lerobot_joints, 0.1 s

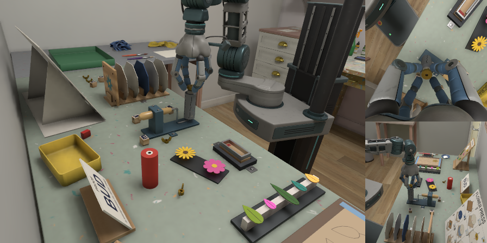R joints 47 -89 7 95 1 79 33, 439 113 141, 0 0 -100, 99 13 0, 33, tips 0 -26 157, 26 0 157, 0 26 157, -26 0 157. Torso joints 457. Camera 688 820 411, -27 -84 -48, -96 28 4
{"j1.pos": 46.9, "j2.pos": -88.6, "j3.pos": 6.9, "j4.pos": 94.6, "j5.pos": 0.7, "j6.pos": 78.6, "j7.pos": 33.5, "grip.pos": 20, "thumb_x.pos": 0.0, "thumb_y.pos": -26.0, "thumb_z.pos": 156.9, "index_x.pos": 26.0, "index_y.pos": 0.0, "index_z.pos": 157.0, "middle_x.pos": 0.0, "middle_y.pos": 25.6, "middle_z.pos": 157.1, "ring_x.pos": -26.0, "ring_y.pos": 0.0, "ring_z.pos": 156.9, "t1.pos": 456.9}

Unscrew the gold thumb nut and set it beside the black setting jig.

{"j1.pos": 46.2, "j2.pos": -87.5, "j3.pos": 5.8, "j4.pos": 95.8, "j5.pos": -0.4, "j6.pos": 78.0, "j7.pos": 64.2, "grip.pos": 20, "thumb_x.pos": 0.0, "thumb_y.pos": -26.0, "thumb_z.pos": 156.9, "index_x.pos": 26.1, "index_y.pos": 0.0, "index_z.pos": 157.0, "middle_x.pos": 0.0, "middle_y.pos": 25.8, "middle_z.pos": 157.0, "ring_x.pos": -26.1, "ring_y.pos": 0.0, "ring_z.pos": 156.9, "t1.pos": 456.9}
